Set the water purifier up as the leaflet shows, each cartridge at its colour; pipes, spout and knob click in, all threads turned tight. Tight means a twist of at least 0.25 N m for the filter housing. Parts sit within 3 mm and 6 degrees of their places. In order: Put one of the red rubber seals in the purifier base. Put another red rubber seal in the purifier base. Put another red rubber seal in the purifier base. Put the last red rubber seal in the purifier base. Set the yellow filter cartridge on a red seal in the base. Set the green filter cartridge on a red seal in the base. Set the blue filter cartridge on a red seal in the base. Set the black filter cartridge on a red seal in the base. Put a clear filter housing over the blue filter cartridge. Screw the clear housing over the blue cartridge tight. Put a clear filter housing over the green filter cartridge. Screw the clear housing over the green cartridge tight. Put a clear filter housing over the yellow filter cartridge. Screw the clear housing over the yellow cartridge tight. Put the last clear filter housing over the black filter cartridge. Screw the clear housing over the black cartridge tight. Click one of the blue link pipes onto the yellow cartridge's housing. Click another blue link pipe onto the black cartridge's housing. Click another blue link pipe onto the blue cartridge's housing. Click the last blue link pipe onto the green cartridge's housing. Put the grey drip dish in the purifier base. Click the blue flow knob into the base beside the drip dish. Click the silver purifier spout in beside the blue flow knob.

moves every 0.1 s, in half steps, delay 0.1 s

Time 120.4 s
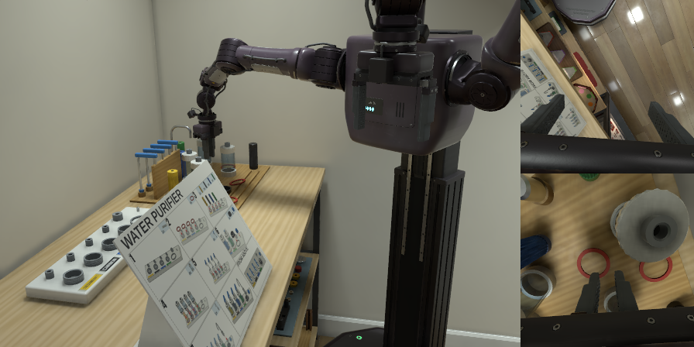C519 R449629687500600500560500580019e480531624 L552549445500600500568500427110e626477466

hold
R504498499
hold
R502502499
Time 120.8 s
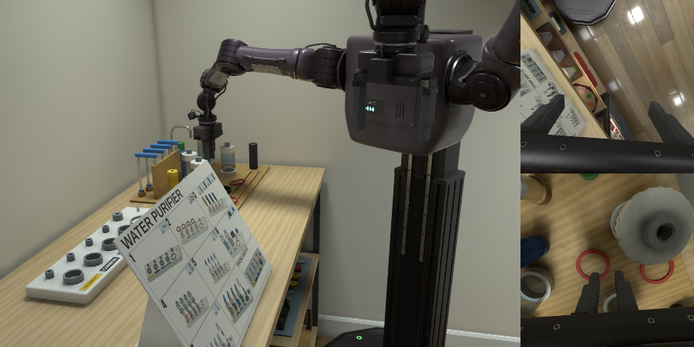C519 R449630686500600501560500580019e480532624 L552549445500600500568500427110e626477466

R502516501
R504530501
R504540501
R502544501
